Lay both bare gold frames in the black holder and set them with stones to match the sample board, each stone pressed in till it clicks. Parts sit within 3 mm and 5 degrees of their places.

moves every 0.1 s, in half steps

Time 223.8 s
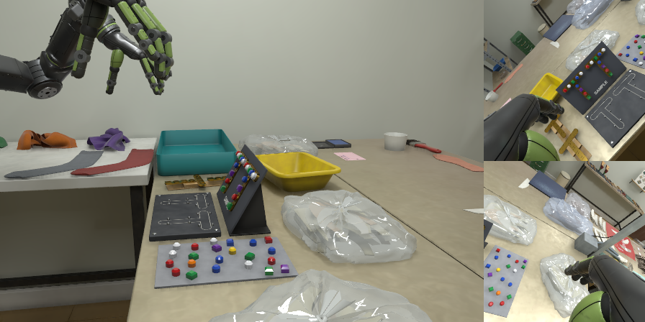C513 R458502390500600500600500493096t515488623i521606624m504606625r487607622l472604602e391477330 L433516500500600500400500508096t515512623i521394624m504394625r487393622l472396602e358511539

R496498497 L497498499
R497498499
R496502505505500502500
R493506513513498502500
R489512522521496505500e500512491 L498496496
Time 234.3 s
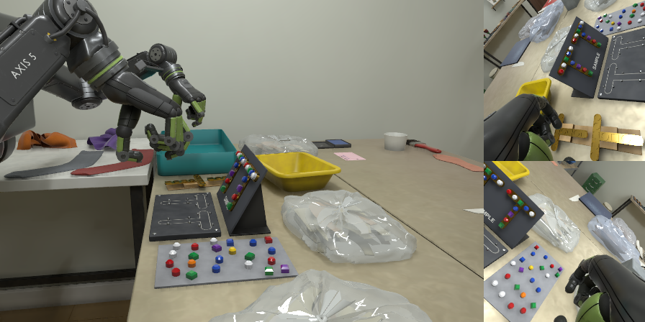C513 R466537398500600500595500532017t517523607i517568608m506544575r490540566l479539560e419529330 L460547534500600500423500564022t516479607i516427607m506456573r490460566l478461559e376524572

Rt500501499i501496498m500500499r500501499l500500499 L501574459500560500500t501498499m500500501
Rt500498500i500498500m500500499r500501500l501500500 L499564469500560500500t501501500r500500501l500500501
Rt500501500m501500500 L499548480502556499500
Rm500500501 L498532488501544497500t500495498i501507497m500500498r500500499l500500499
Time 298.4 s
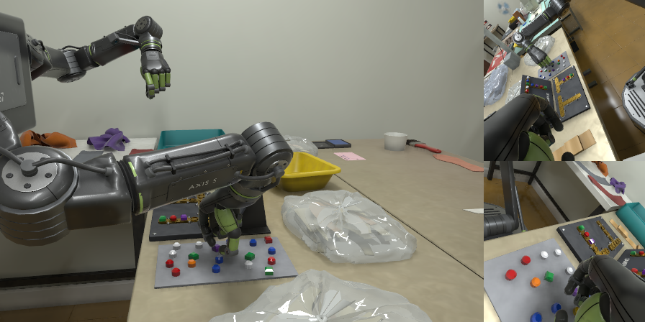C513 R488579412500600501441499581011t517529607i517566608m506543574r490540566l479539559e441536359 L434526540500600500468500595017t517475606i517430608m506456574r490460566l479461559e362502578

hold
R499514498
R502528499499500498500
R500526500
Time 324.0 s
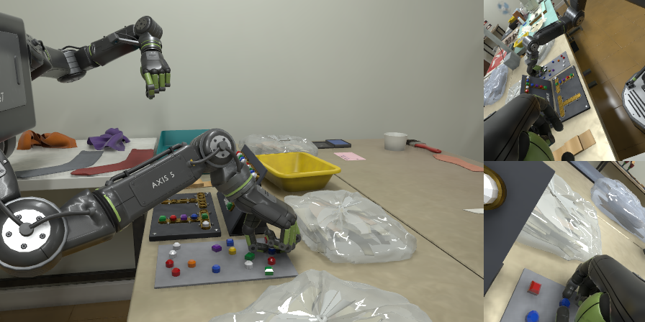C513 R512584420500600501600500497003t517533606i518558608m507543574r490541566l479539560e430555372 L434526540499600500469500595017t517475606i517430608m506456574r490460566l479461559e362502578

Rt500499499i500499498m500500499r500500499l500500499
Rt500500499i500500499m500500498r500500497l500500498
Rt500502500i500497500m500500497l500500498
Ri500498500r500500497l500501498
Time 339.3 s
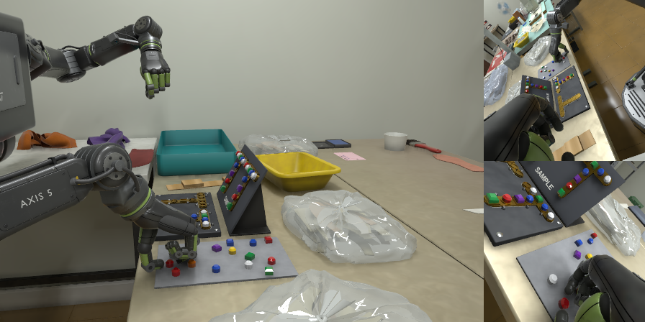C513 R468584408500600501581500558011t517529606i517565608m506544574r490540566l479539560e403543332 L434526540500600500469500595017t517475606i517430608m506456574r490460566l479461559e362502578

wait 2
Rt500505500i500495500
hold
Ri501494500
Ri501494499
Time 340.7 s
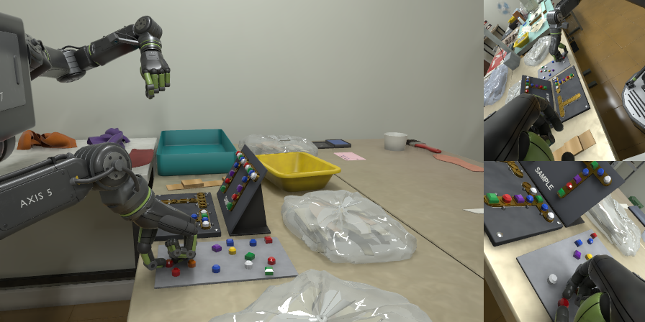C513 R468584408500600501581500558003t518533606i518558608m506544570r490541562l479540556e403543332 L434526539500600500469500595017t517475606i517430608m506456574r490460566l479461559e362502578

R500468509t499501499
R504468528500502500500
R507474555500504500500
R510476578500506500500
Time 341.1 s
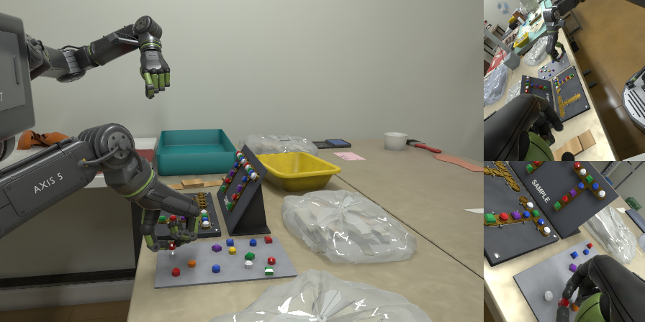C513 R469578414500600501582499557003t518533606i518558608m506544569r490541562l478540556e409546337 L434525539500600500469500595017t517475606i517430608m506456574r490460566l479461559e362502578

R513480593
R515484599500504500500
R514490597500504500500
R514496597500506500500
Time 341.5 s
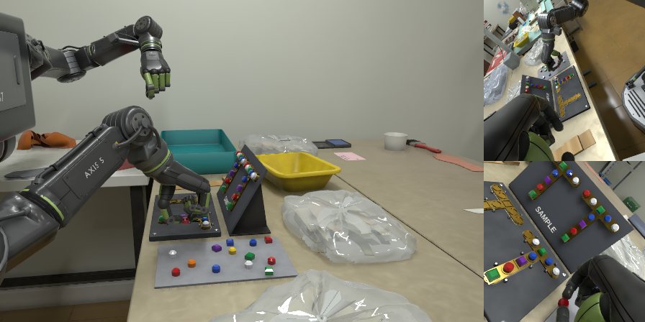C513 R472574435500600501584500554003t517533606i518558608m506544569r490541562l478540556e421555357 L434526540499600500469500595017t517475606i517430608m506456574r490460566l479461559e362502578

R514500597
R514504597500504500500
R512508589502504499500
R509514577502506499500
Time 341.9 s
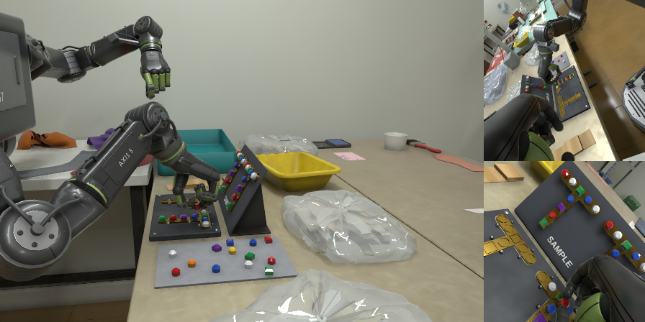C513 R475576456499600500586500551003t517533606i518558608m506544569r490541562l478540556e428558378 L434526540499600500469500595017t517475606i517430608m506456574r490460566l479461559e362502578

R507516560
R506514540502504499500
R502510521502504499500
hold
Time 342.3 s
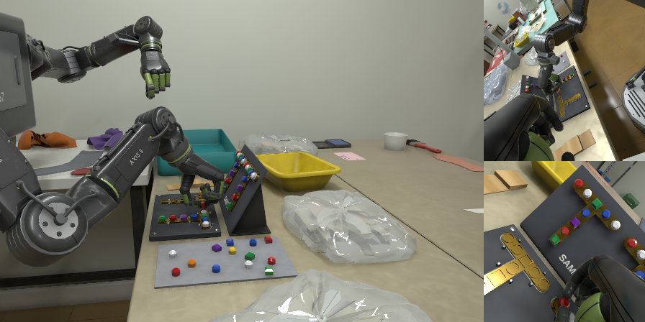C513 R477579466500600501587500549003t517533606i518558608m506544569r490541562l478540556e428558387 L434526540499600500469500595017t517475606i517430608m506456574r490460566l479461559e362502578

hold
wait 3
R498498496
hold
hold
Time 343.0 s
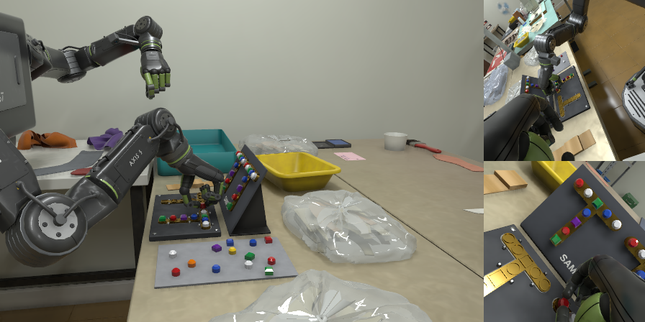C513 R477579466500600501588500548003t517533606i518558608m506544569r490541562l478540556e428559387 L434526540499600500469500595017t517475606i517430608m506456574r490460566l479461559e362502578

hold
R501506497
R501512497
R501510497
hold
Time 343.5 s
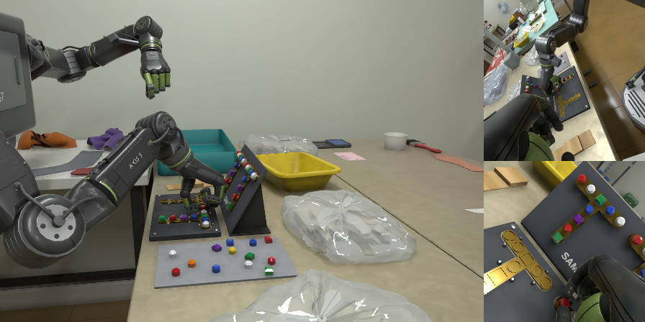C513 R477581466500600501587500548003t517533606i518558608m506544569r490541562l478540556e428559386 L434526540499600500469500595017t517475606i517430608m506456574r490460566l479461559e362502578

hold
hold
R499502498i500499500
Rt500499500i500501500
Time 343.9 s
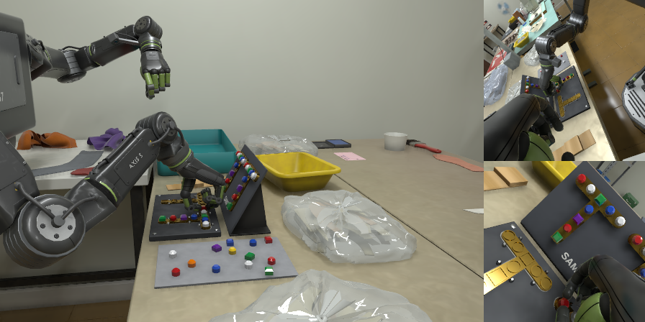C513 R477581466500600501588500548003t517533606i518558608m506544569r490541562l478540556e428559386 L434526540500600500468500595017t517475606i517430608m506456574r490460566l479461559e362502578

R499498498t500496500i500504500
R499488498t500494501i499506500
R498478496t500494501i499507500m500500502r500500502l500500502
R491478491t500499500i499504500l500499503
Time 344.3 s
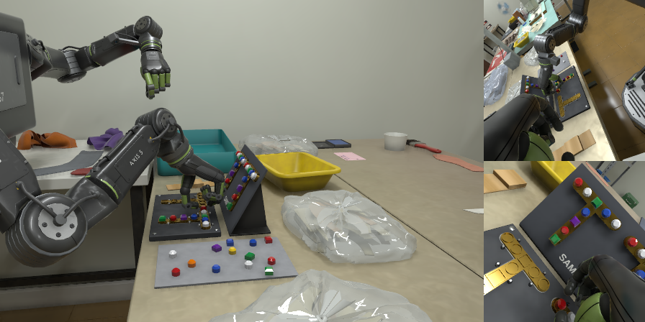C513 R477579466500600501588500548012t517527607i517565608m506544570r490541563l478540557e428559386 L434526540499600500469500595017t517475606i517430608m506456574r490460566l479461559e362502578

R485486485t500501500m500500502r500500502
R483496486m500500502r500500502
R487504489m500500502l501500501
R492514493m500500502r500500502
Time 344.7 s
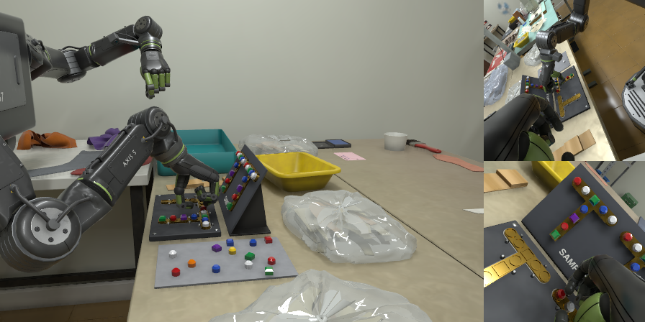C513 R474579463500600501588500548011t517528606i517566608m506544573r490541565l479539559e427559384 L434526540500600500469500595017t517475606i517430608m506456574r490460566l479461559e362502578

R495522496e498502492
R496526497498500501500m500500501
R495530496
R495528496
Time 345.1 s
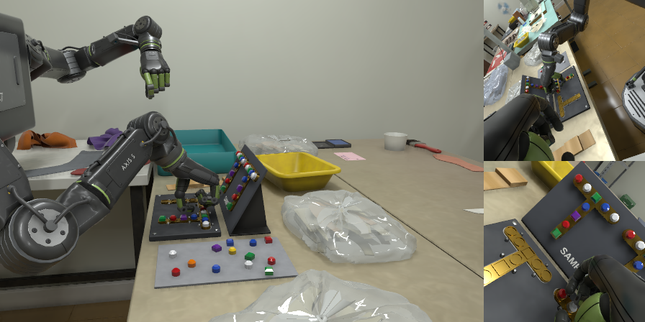C513 R475580463502600502588497548010t517529606i518564604m506544574r490541566l479539559e427560383 L434526540500600500469500595017t517475606i517430608m506456574r490460566l479461559e362502578

R493526495i499501505
Ri499502506
Ri499503507
Ri498503508
R493520495i498504508
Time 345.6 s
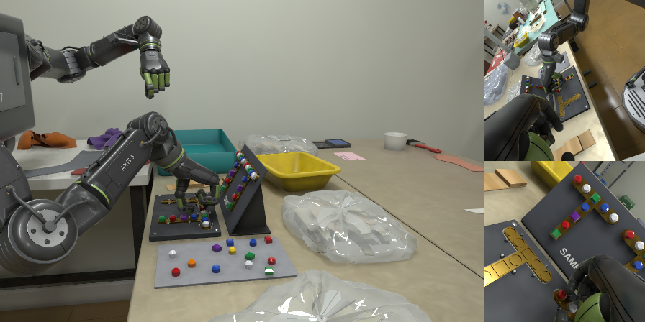C513 R475580464502600503588497548010t517529606i518563605m506544574r490541566l479539559e427560383 L433526540500600500469500595017t517475606i517430608m506456574r490460566l479461559e362502578

R493496495i498505508
R493472490496500505500
R491470475496506502500i499504505
R491478455498514501500i500500499
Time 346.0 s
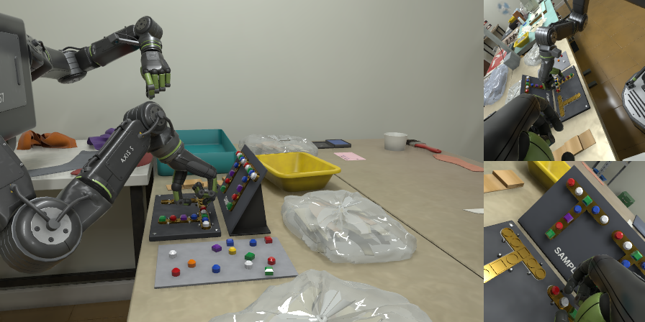C513 R473575460500600501589500545012t517529606i516569613m506544574r490541566l479539559e428559383 L434526540499600500468500595017t517475606i517430608m506456574r490460566l479461559e362503578

R500488432500516500500i501497496
R513492414500516500500i501497495
R528496401500518500500
R540500397500518500500
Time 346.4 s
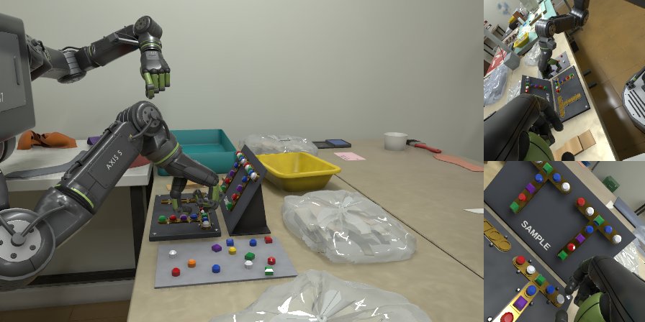C513 R477574441500600501594499533011t517528606i517565608m506544574r490541566l479539559e424559371 L434526539500600500469500595017t517475606i517430608m506456574r490460566l479461559e362503578

R550502398500516500500
R553504401500516500500
R559504403500516500500
R563506407500516500500e499476455
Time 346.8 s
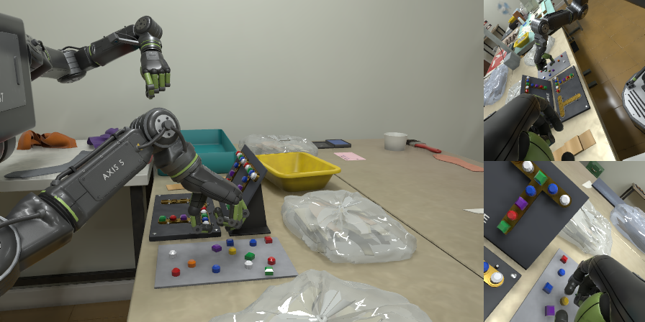C513 R490576420500600501598500522011t517528606i517565608m506544574r490541566l479539559e422555358 L434526540500600500468500595017t517475606i517430608m506456574r490460566l479461559e362502578

R567508414500518500500e504476466
R570508419500518500500
R565508435500518500500
R556506452499518498500
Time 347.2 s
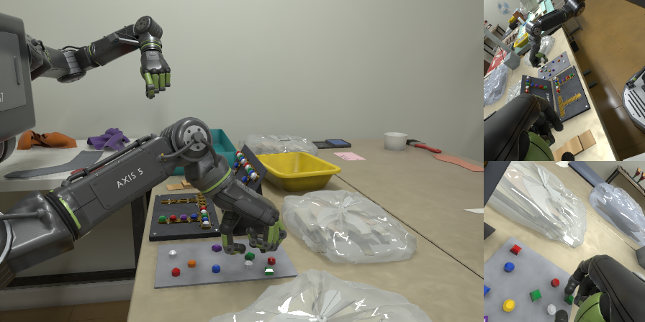C513 R504578405499600501600501508011t517528606i517565608m506544574r490541566l479539559e424551353 L434526540500600500468500595017t517475606i517430608m506456574r490460566l479461559e362502578

R543506470499516498500
R529504482499514498500
R514502492499510498500
hold
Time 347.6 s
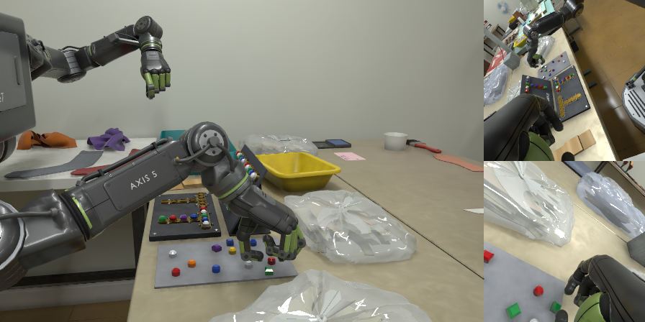C513 R510579402500600501600500500011t517528606i517565608m506544574r490541566l479539559e426550356 L434526540499600500469500595017t517475606i517430608m506456574r490460566l479461559e362502578

hold
hold
R496516497
R496530497
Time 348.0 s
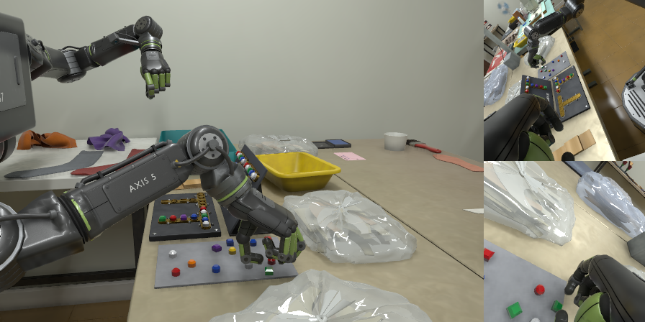C513 R510581402500600500600500500011t517528606i517565608m506544574r490541566l479539559e426551356 L434526540499600500469500595017t517475606i517430608m506456574r490460566l479461559e362502578

R495528498
R497516499
hold
hold
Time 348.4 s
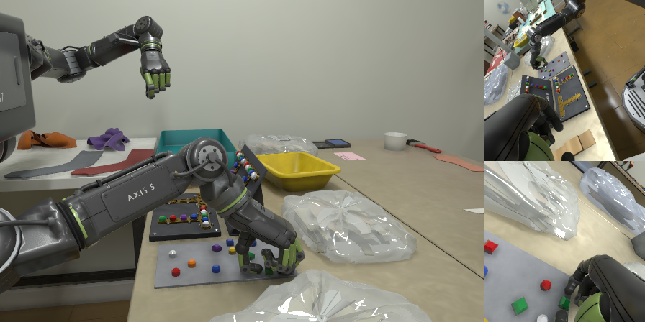C513 R509585402500600500600500500011t517528606i517565608m506544574r490541566l479539559e424552356 L434526540499600500469500595017t517475606i517430608m506456574r490460566l479461559e362502578

hold
Rt500504500i500495500
hold
Ri501495500
Rt500502500i501495500
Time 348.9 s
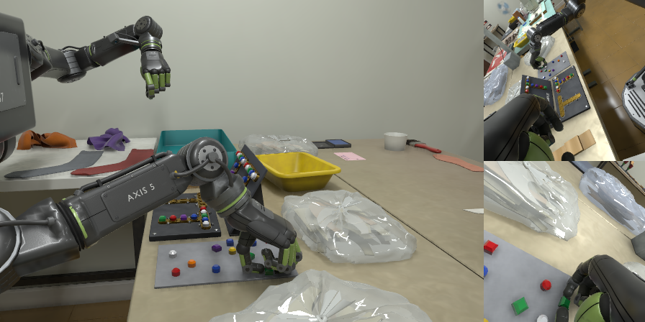C513 R509584402500600500600500500005t517532607i518560608m506544574r490541566l479539559e424552356 L434526540499600500469500595017t517475606i517430608m506456574r490460566l479461559e362502578

Rt500502500i501495500
Rt500498500i500495500
Rt500500499i500499499m500500499r500500499
Rm500500498r500500498l500500498
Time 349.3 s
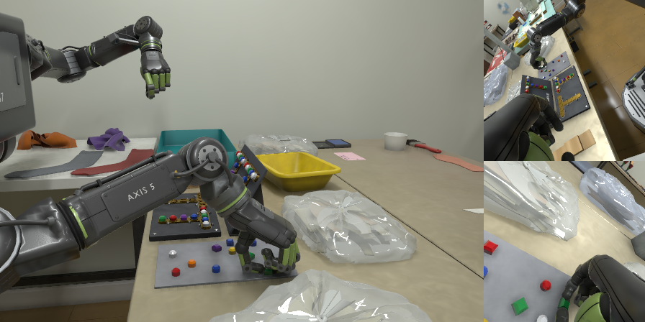C513 R509584402500600500600500500004t517532606i518557608m506544573r490541566l479539559e424552356 L434526540499600500469500595017t517475606i517430608m506456574r490460566l479461559e362502578

Rt500504499i500498499m500500497r500500497
Rm500500497r500500497l500500498
R499490498l500500498
R499476498t501502499
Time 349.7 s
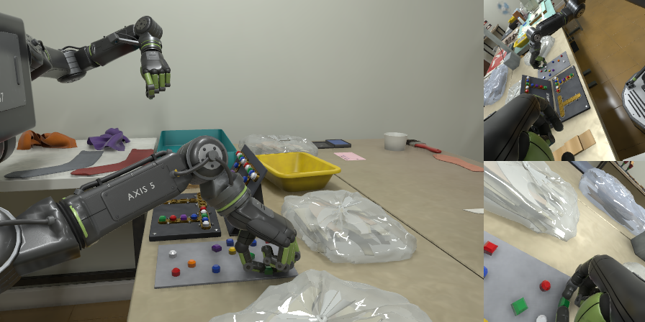C513 R509583402500600500600500500002t517533607i518557608m506544570r490541562l479539556e424552356 L434526540499600500469500595017t517475606i517430608m506456574r490460566l479461559e362502578

R489470506500494500500m500500499
R472474520501484502500
R455480535501472502500
R443482554500462500500
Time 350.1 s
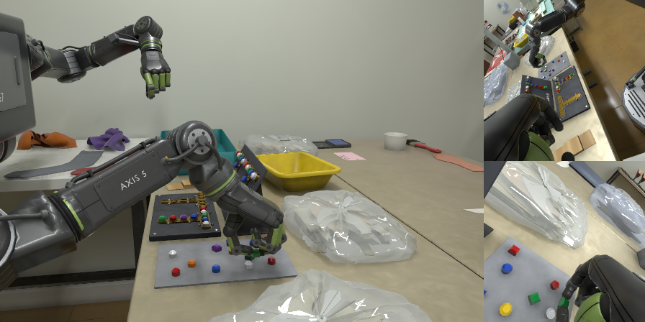C513 R503578407500600500599500515002t518533606i518558608m506544569r490541562l479539556e424551354 L434526540499600500469500595017t517475606i517430608m506456574r490460566l479461559e362502578

R434482567500456500500
R434484572500454500500
R437488573500454500500
R438490574503454501500
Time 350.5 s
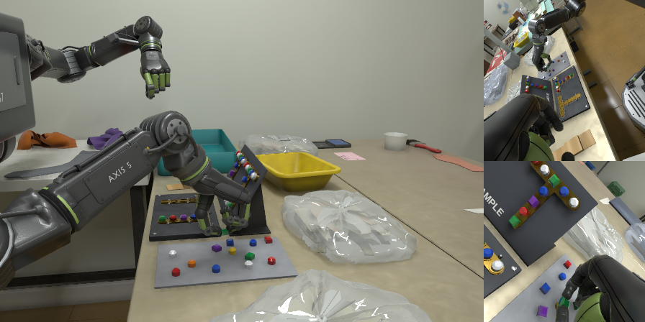C513 R489575423500600500588500547002t518533606i518558608m506544569r490541562l479539556e423552354 L434526540499600500469500595017t517475606i517430608m506456574r490460566l479461559e362502578

R439492576503456501500
R440494578500456500500
R441494577500454500500
R443496576501454502500
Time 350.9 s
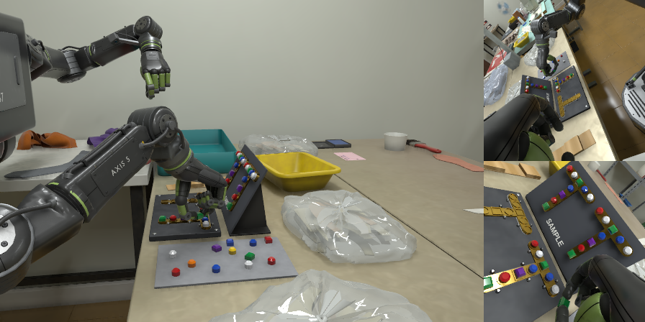C513 R476574440500600500567500574002t518533606i518558608m506544569r490541562l479539556e425553359 L434526540499600500469500595017t517475606i517430608m506456574r490460566l479461559e362502578

R444498578501454502500
R444498578501456502500t499501499i501497498r500500499
R446500577502456499500
R447502579502456499500
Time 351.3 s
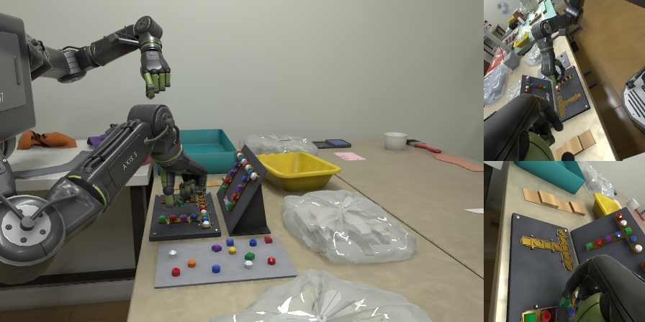C513 R464575458500600500539500592002t517533606i519558608m506544569r490540561l479539556e429554368 L434526540499600500469500595017t517475606i517430608m506456574r490460566l479461559e362502578

R448504580501454502500
R451506581501454502500
R455510577502456499500
R463512570502456499500
